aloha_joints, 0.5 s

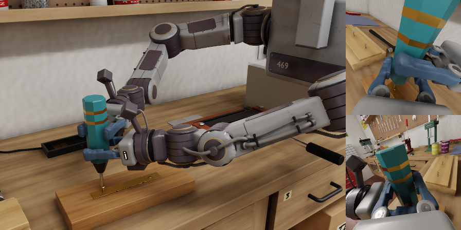R joints 80 43 67 84 -30 1 87, 578 -122 177, 77 64 -1, 64 -77 -1, 38. L joints 81 -1 62 52 -17 6 101, 577 -127 137, 63 -76 -18, -77 -64 1, 43. Torso joints 536. Base. Camera 795 450 446, -53 -76 -37, -82 57 0
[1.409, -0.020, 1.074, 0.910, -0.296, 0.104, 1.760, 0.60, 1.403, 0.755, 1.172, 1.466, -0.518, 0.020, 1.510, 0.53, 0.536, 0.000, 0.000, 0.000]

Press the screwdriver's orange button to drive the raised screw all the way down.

[1.390, -0.030, 1.069, 0.883, -0.307, 0.094, 1.754, 0.54, 1.386, 0.746, 1.168, 1.451, -0.532, 0.016, 1.505, 0.42, 0.535, 0.000, 0.000, 0.000]
